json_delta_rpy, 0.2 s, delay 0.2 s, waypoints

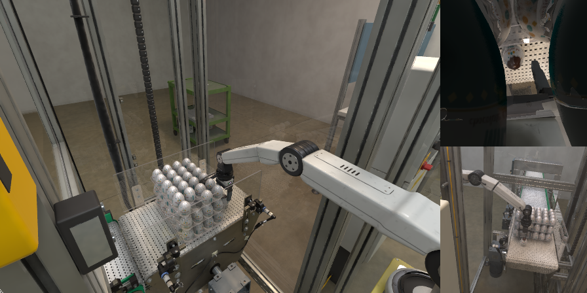R 743 -25 76, 4 0 -100, 100 -1 4, 60. Camera 182 425 703, 69 -53 -48, -61 -79 0

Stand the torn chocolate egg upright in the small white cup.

{"arm": {"position": {"x": 0.3, "y": 0.0, "z": 89.6}, "rotation": {"roll": 0.0, "pitch": 0.1, "yaw": 0.0}}}
